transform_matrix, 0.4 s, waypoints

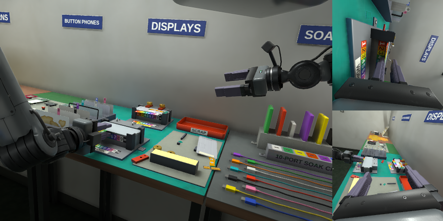R 173 -89 250, 69 68 -26, 72 -58 38, 94. L 243 266 61, 83 -55 -10, 9 -6 99, 20. Base. Camera -428 224 316, 94 -22 -25, -19 -98 10
right matrix: -0.106 0.720 0.685 0.173 0.450 -0.580 0.679 -0.089 0.886 0.381 -0.263 0.250; gripper: 0.094
left matrix: 0.553 0.086 0.829 0.243 0.833 -0.058 -0.550 0.266 0.001 0.995 -0.103 0.061; gripper: 0.020
base: 0.000 0.000 0.000

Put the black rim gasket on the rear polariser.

right matrix: -0.106 0.720 0.686 0.173 0.450 -0.580 0.679 -0.089 0.886 0.381 -0.263 0.250
left matrix: 0.553 0.203 0.808 0.226 0.833 -0.137 -0.536 0.284 0.003 0.970 -0.245 0.087
